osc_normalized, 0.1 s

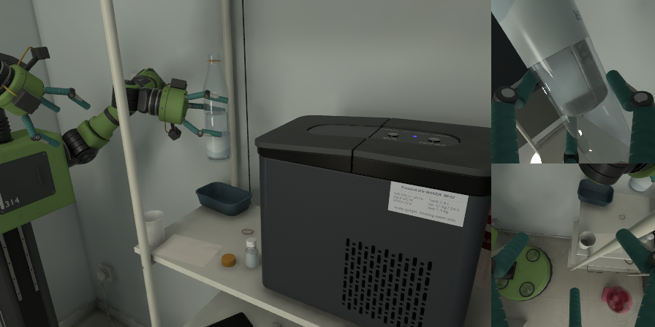R 402 3 344, 1 74 -67, 77 42 48, 102. L 614 268 320, 79 57 -24, -58 81 0, 82. Camera 1162 -434 530, -53 77 -35, 83 56 -4

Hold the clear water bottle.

[-0.002, -0.002, 0.027, 0.083, 0.063, -0.042, -1.00, -0.095, -0.091, 0.059, -0.001, 0.001, -0.066, -0.50]
